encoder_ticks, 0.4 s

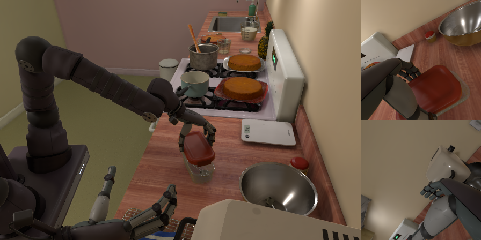R joints 32 -4 -9 116 94 68 -34, 509 -314 332, 43 89 13, 90 -43 -3, 114, tips 15 -24 137, 21 109 141, 4 109 141, -13 110 136, -28 111 118. L joints -68 49 -58 103 2 21 38, 638 67 105, 2 -6 -100, -96 -27 0, 92, tips 15 6 140, 21 -100 141, 4 -101 140, -12 -101 136, -27 -98 120. Torso joints 525. Camera 598 -685 721, -1 83 -56, 100 -1 -3
2409,2008,1948,3366,3119,2819,1659,114,15,-24,137,21,109,141,4,109,141,-13,110,136,-28,111,118,1277,2601,1387,3218,2073,2291,2485,92,15,6,140,21,-100,141,4,-101,140,-12,-101,136,-27,-98,120,525

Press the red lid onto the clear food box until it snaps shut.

2409,2007,1948,3367,3119,2819,1659,114,15,-24,137,21,109,141,4,109,141,-13,110,136,-28,111,118,1280,2636,1406,3219,2089,2267,2504,77,14,-16,140,21,-85,142,4,-92,140,-12,-97,136,-27,-98,120,525
